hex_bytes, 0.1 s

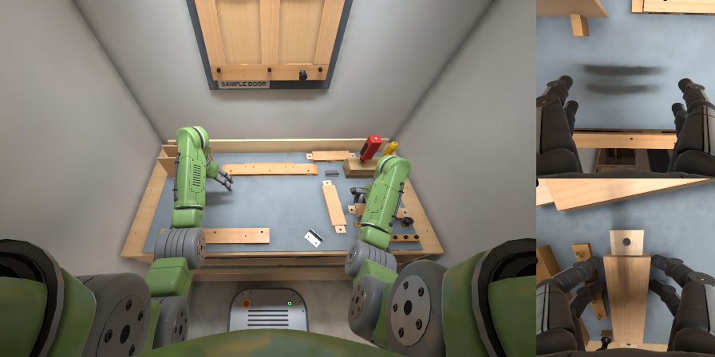R 390 751 349, 0 100 -9, 6 9 99, 62, tips 18 -39 146, 18 39 146, -18 39 146, -18 -39 146. L -226 682 426, 0 100 0, 100 0 0, 126, tips 18 74 147, 18 -74 147, -18 -74 147, -18 74 147. Base. Head 0 56. Camera 783, 0 83 56, 100 0 0

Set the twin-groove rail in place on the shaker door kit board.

8028008057FB8117FFB7D800800800800800800800800800800800800800800800800800800000800800800800800800800800800800800800800800800800800
